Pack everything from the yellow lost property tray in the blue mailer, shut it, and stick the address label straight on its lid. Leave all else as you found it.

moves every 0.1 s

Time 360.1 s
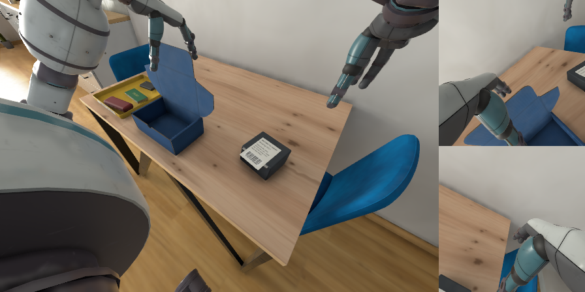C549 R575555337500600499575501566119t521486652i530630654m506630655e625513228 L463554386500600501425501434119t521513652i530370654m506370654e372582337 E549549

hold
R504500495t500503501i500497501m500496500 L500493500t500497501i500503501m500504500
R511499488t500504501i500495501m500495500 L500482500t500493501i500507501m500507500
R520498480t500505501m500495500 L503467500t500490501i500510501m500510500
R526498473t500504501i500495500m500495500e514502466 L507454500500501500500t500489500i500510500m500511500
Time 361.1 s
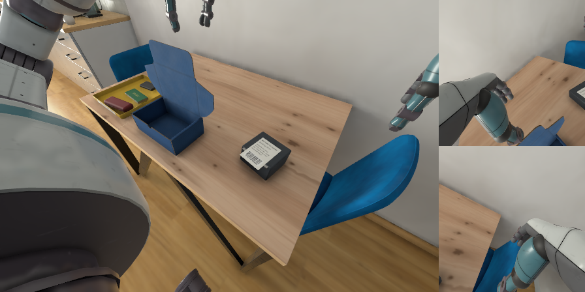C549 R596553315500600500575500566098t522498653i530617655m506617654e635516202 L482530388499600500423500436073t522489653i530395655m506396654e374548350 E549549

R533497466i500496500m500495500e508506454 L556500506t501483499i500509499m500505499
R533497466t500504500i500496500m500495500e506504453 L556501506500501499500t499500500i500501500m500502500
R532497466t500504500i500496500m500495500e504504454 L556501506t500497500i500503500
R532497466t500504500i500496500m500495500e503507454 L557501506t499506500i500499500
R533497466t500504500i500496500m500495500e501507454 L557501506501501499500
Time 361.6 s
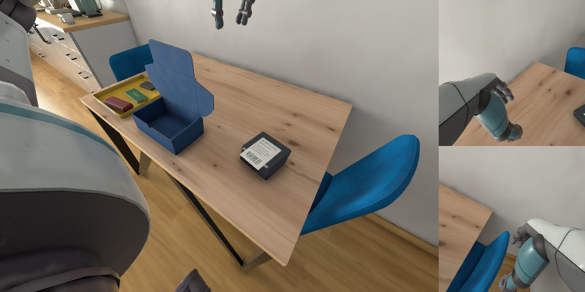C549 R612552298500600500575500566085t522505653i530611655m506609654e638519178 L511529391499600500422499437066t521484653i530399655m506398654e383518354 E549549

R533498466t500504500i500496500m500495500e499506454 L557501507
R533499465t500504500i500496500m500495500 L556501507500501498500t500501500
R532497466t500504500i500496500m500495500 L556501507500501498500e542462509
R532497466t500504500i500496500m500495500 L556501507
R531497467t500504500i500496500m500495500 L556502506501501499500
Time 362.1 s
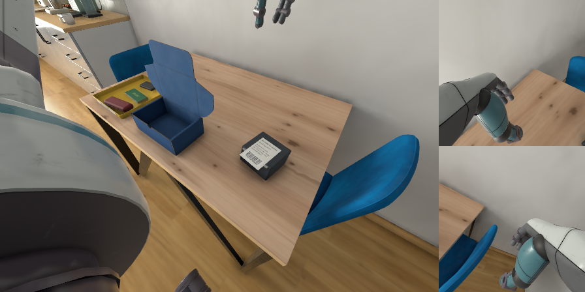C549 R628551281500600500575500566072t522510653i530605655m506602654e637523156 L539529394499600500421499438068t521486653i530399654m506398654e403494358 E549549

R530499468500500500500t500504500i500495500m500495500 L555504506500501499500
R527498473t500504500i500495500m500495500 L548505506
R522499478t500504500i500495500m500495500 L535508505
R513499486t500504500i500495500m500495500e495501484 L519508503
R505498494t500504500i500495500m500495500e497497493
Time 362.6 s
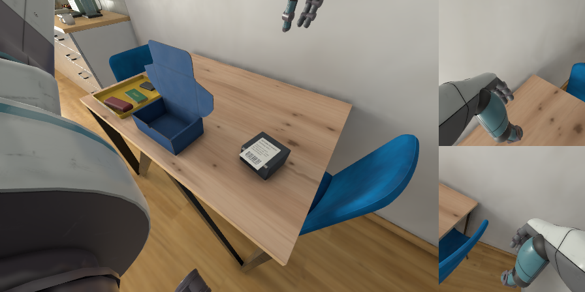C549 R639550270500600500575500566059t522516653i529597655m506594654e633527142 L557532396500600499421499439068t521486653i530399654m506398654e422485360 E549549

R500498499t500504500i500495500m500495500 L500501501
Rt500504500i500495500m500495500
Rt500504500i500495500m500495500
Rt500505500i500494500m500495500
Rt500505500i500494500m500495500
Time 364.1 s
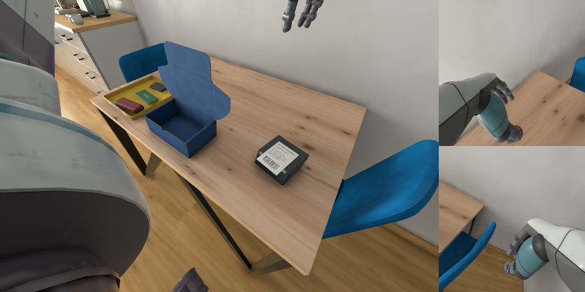C549 R639550270500600500575500566012t521538653i529570655m506571655e634526141 L557532396500600500421500439068t521486653i530399654m506398654e423485360 E549549

Rt500506500i500493500m500495500 B483527506
Rt500506500m500495500 B481530506
Rt500506500m500496500 B480532507
Rt500506500 B479534507
Rt500506500 B478536507
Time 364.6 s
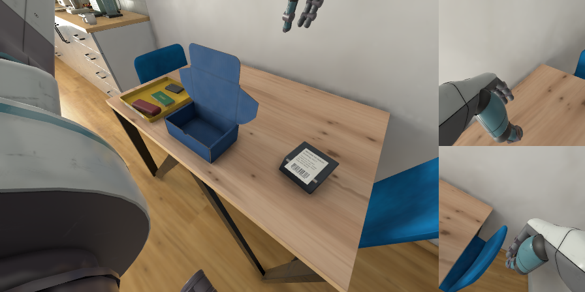C549 R639550270500600500575500566000t522547654i529565655m506565655e635526140 L557532396500600500421500439068t521486653i530399654m506398654e424485360 E549549

Rt500506500 B477538507
Rt501508497i500495497m500497498 B476540508
Rt501512496i500491497m500496498 B475540509
Rt501509496i500493497 B474541508
Rt501507498i500494498m500499500 B474542508
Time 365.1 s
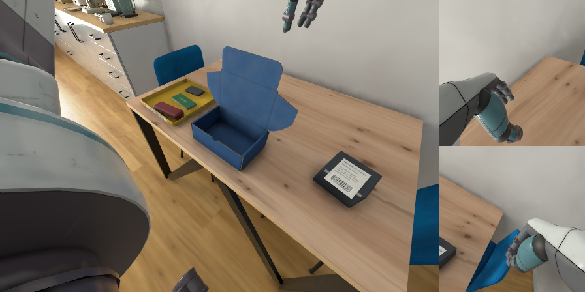C549 R639550270500600500575500566000t521551653i530564655m506562653e635526140 L557532396500600500421500439068t521486653i530399654m506398654e425485360 E549549

Rt500501499i500498499m500501501 B474543508
B473543509
Ri500498499 B473543509
B473543509
B474542509
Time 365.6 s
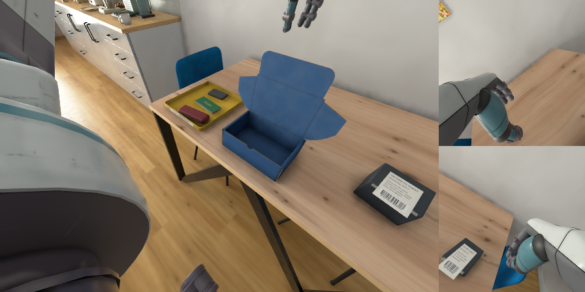C549 R639550270500600500575500566000t521549653i530564655m506563654e635526140 L557532396500600500421500439068t521486653i530399654m506398654e425485360 E549549

B474542508
B475541508
B476540508
B476538508
B477537508
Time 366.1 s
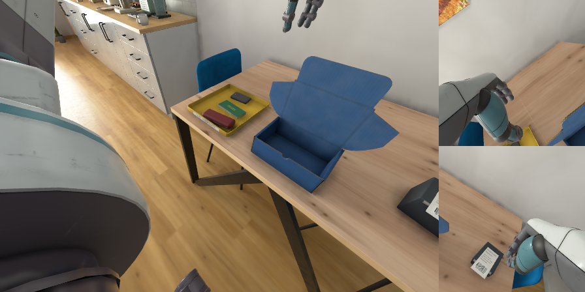C549 R639550270500600500575500566000t521549653i530565655m506563654e635526140 L557532396500600500421500439068t521486653i530399654m506398654e425485360 E549549

B478535507
B480533507
B481531506
B483528506
B484526505
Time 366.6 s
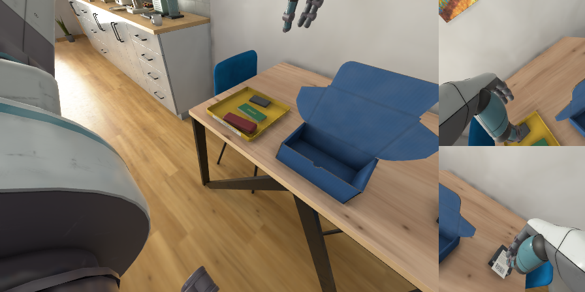C549 R639550270500600500575500566000t521549653i530565655m506563654e635526140 L557532396500600500421500439068t521486653i530399654m506398654e424485360 E549549

B486523505
B487521504
B489517504
Rt501503500i500497499 L501500500 B491515503
B493511502
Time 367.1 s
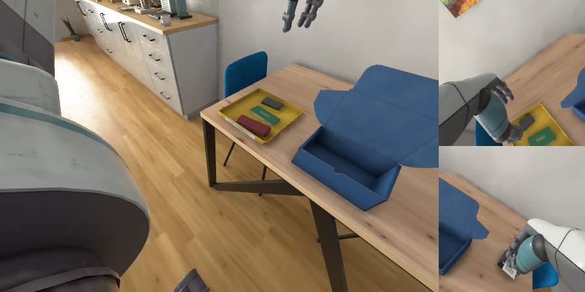C549 R639550270500600500575500566000t521549653i530564655m506563654e634526141 L557532396501600500421500439068t521486653i530399654m506398654e423485360 E549549

B495509501
B497505501
Rt500503499
hold
hold
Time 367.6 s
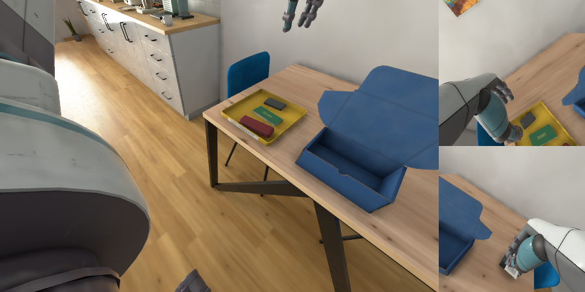C549 R639550270500600500575500566000t521550653i530565655m506563654e633526141 L557532396500600500421500439068t521486653i530399654m506398654e422485360 E549549

hold
Ri500498499
Rt500502499
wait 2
Rt500503499i499497499
E490498
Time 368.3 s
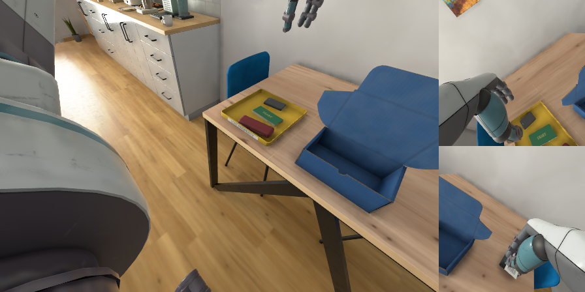C549 R639550270500600500575500566000t521550653i530565654m506563654e633526141 L557532396500600500421500439068t521486653i530399654m506398654e422485360 E549549

E466495
E431489
E397484
E374480
E369479
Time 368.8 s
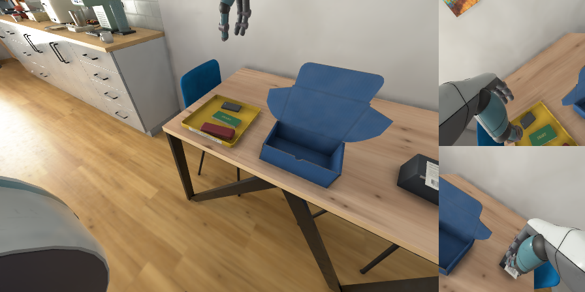C546 R618551313500600500549500587000t521550653i530565654m506563654e655527190 L499533405500600500445500416068t521486653i530399654m506398654e383486327 E530546

E382482
E412486
hold
hold
hold
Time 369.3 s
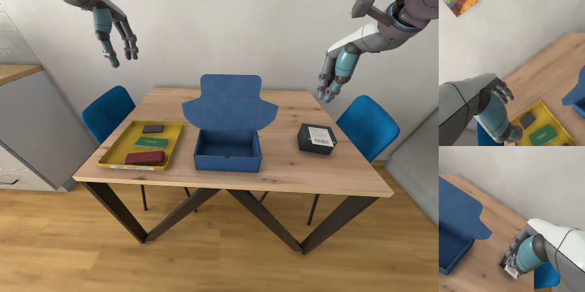C542 R571552355500600500507500600000t521550653i530565654m506563654e657528259 L425535388500600500486500401068t521486653i530399654m506398654e353487268 E504542

hold
hold
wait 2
L499512500t500502500i500497500m500498500
Rt501502500 L499525499
L498542499
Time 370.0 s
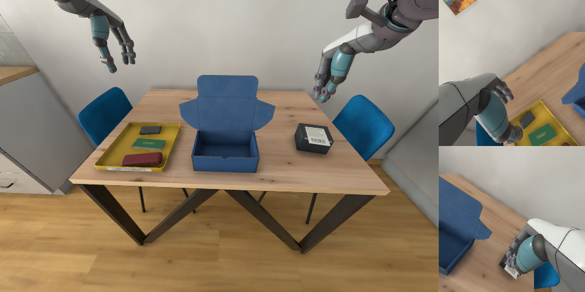C542 R570552356500600500506500600000t521550653i530565654m506563654e657528261 L423539387500600500487500401070t521487653i530396654m506396654e352489267 E504542

L497550499
Rt500502499 L496557499
L497556499
L497556499e494520506
L497556498e495520507
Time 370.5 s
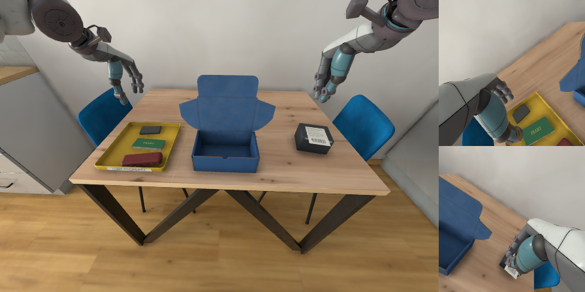C542 R570552356500600500506500600000t521550653i530565654m506563654e657528261 L422566387500600500487500401072t521488653i530396654m506396654e349497269 E504542

L497558498e496520508
L497556499e497518508
L497556499
L497554499
L498545498
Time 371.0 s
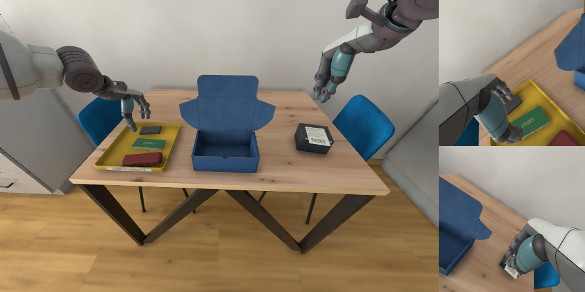C542 R570552356500600500506500600000t521550653i530565654m506563654e657528261 L420594386500600500487500401072t521488653i530396654m506396654e348506273 E504542

L498533499
Rt501503499 L499517499
hold
hold
hold
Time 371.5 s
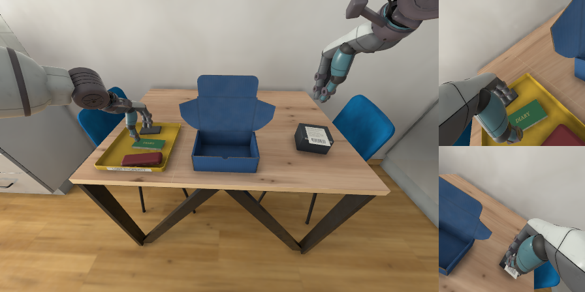C542 R570552356500600500506500600000t521550653i530565654m506563654e657528261 L420603386500600500487500401072t521488653i530396654m506396654e348508275 E504542

hold
L500511501
L501522501500499500500
L501532500
Ri500498500 L501534501
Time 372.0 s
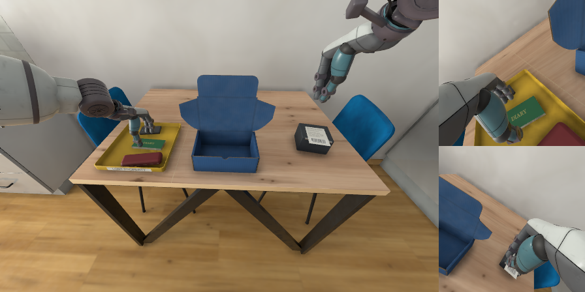C542 R570552356500600500506500600000t521550653i530565654m506563654e657528261 L420612386500600500488500401072t521488653i530396654m506396654e349510277 E504542

L500533500
Ri500498499 L500527500
L500516500
Ri500498499
L499510500499499501500
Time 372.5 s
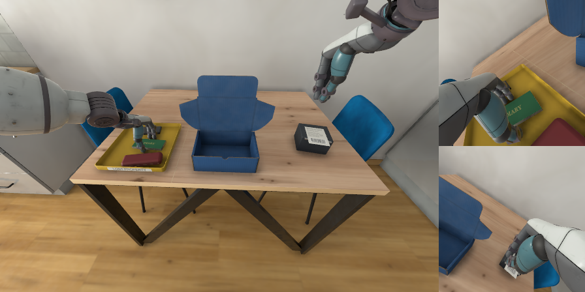C542 R570552356500600500506500600000t521550653i530565655m506563654e657528262 L420619387501600501488501401071t521488653i529396654m506397654e350514281 E504542

Lm500498501
L499510499t501501501
L499510499499500500500
L499507499t501496500i500504500m500503500
L499503499t501492500i500508500m500507500
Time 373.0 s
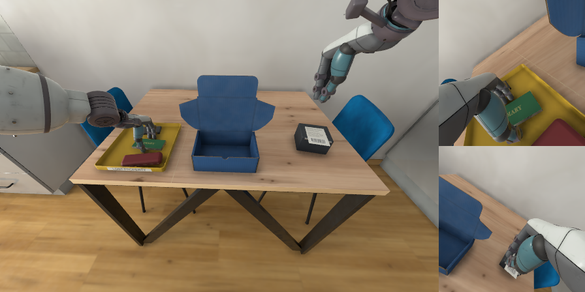C542 R570552356500600500506500600000t521550653i530565655m506563654e657528261 L420619387500600501488501401070t520487653i529397654m506397654e350513281 E504542

L499501499t501489500i500511501m500510501
Lt501488500i500511500m500511500
Lt501495500i500504500m500501500
Lt501490499i500506499m500501499
Lt501484497i500509498m500503498
Ri500497499
Lt501483497i500513498m500508499
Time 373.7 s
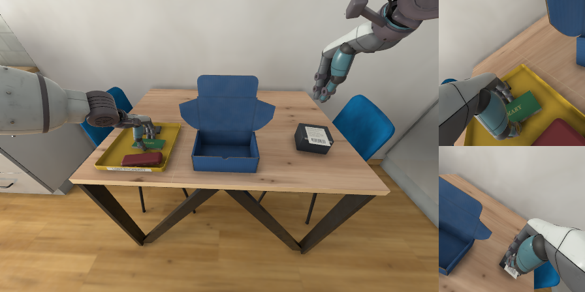C542 R570552356500600500506500600000t521550653i530565655m506563654e657528261 L420619386500600500488501401053t522478653i530404654m506404654e350513280 E504542

hold
L500500500
L500497500e499501499
L500489500e498497496
L500479500e497493493
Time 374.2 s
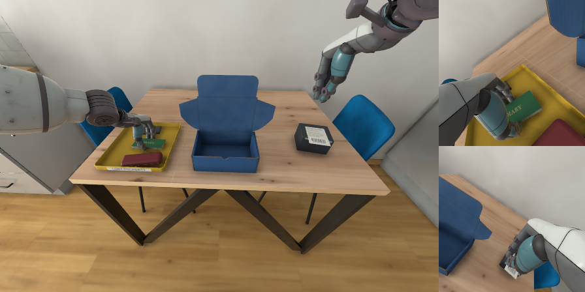C542 R570552356500600500506500600000t521550653i530565655m506563654e657528261 L420617386500600500488500401053t522478653i530405654m505405654e350513279 E504542

L501466499e497488490
L505459495
L514459486500499500500
L523465476499498500500
L531476467499497500500
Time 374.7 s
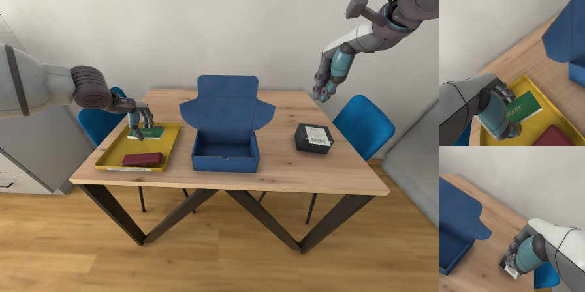C542 R570552356500600500506500600000t521550653i530565655m506563654e657528261 L425600381500600500490500401053t522478653i530405654m505405655e348507274 E504542

L537484464500496500500
L542489465500496500500
L546491470499497500500
L549493477499498500500e522484522
L553496484t500483497e528484529
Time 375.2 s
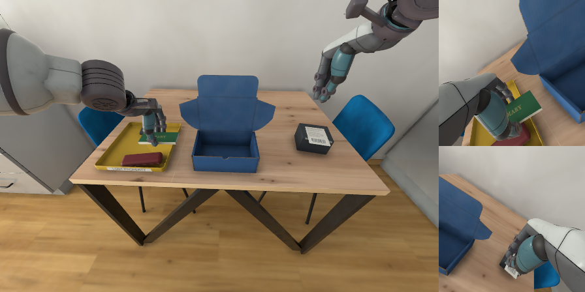C542 R570552356500600500506500600000t521550653i530565655m506563654e657528261 L446593366500600500495500400053t522478653i530405654m505405655e353500277 E504542

L554498492e537483535
L555499498e542482537
L556500501e546485538
L556500501e541497537
L556500501e534516538
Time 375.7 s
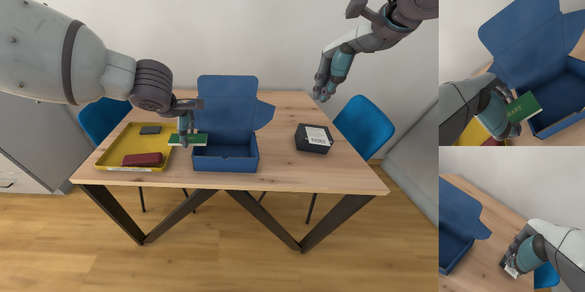C542 R570552356500600500506500600000t521550653i530565655m506563654e657528261 L474593363500600500496500400053t521479653i530406654m505405654e373493296 E504542

L555501501500500500500e531526538
L555501502e532532538
L553501502e532534535
L544501501e529525527
L533500501e523517519
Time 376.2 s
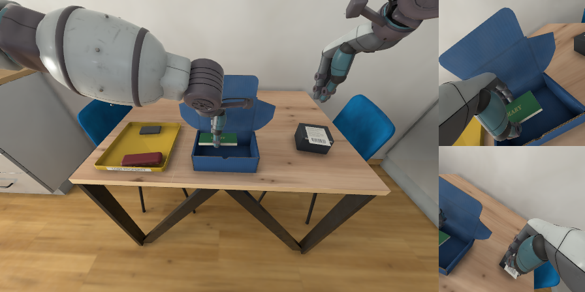C542 R570552356500600500506500600000t521550653i530565655m506563654e657528261 L500593364500600499496499400053t521479653i530406654m505405654e389506313 E504542

L518499501
hold
hold
hold
hold
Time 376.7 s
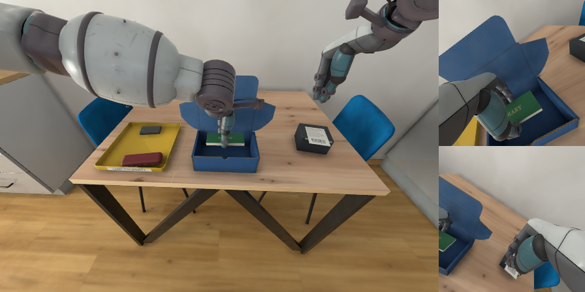C542 R570552356500600500506500600000t521550653i530565655m506563654e657528261 L505594364500600500496500400053t521479653i530406654m505405654e393509316 E504542

L501510501e499511503
L502521502e502522507
L501532502e502531509
L501534502e501531508
Re500500501 L500537500e500532507
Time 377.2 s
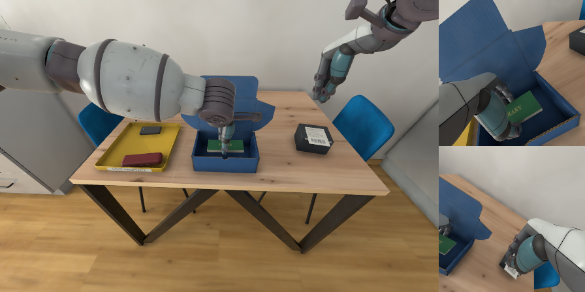C542 R570553356500600500506500600000t521550653i530565655m506563654e657528261 L506604365500600499496499400053t521479653i530406654m505405654e393519319 E504542

L500537499e501532506
L500532500e499528504
L500527499e500524503
L500516499e501515502
Le501507501
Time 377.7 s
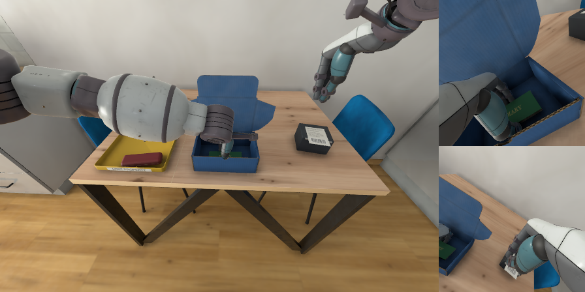C542 R570552356500600500506500600000t521550653i530565655m506563654e657528261 L506619365500600499496499400053t521479653i530406654m505405654e393531321 E504542

L500500500
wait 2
Lt500491499i500505499m500503499
Lt500499500i500501500m500501500
Lt500501500i500499500m500499500
hold
